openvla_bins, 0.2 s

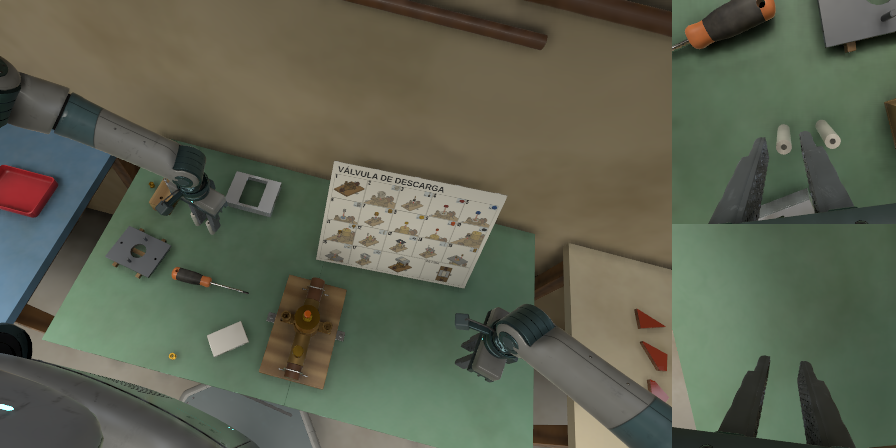R 287 291 885, -9 45 89, 48 -76 43, 31. L -339 -5 1059, -10 44 89, -88 -47 13, 34. Base. Camera 1037, 10 -44 -89

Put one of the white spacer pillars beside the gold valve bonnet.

128 128 128 128 128 128 61 127 131 133 128 128 128 69 128 128 128
